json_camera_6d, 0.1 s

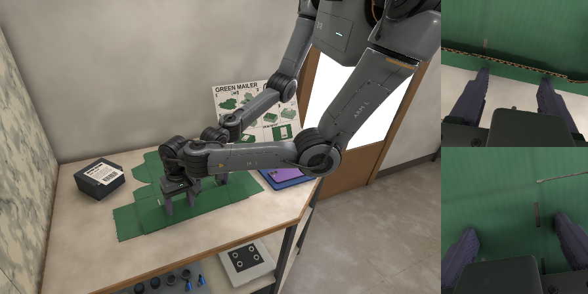R -35 141 927, -6 79 61, 89 -23 39, 94. L -127 185 793, -2 83 55, 86 -26 43, 60. Base. Camera 1449, 3 -83 -56
{"right": {"position": [-0.035, 0.141, 0.927], "rotation": [-0.445, -0.572, 0.689, 0.893, -0.230, 0.386], "gripper": 0.094}, "left": {"position": [-0.127, 0.185, 0.793], "rotation": [-0.508, -0.486, 0.711, 0.861, -0.265, 0.435], "gripper": 0.060}, "base": [0.000, 0.000, 0.000]}

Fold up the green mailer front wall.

{"right": {"position": [-0.033, 0.153, 0.937], "rotation": [-0.453, -0.577, 0.679, 0.889, -0.236, 0.393], "gripper": 0.094}, "left": {"position": [-0.128, 0.188, 0.787], "rotation": [-0.512, -0.499, 0.700, 0.858, -0.260, 0.442], "gripper": 0.020}, "base": [0.000, 0.000, 0.000]}
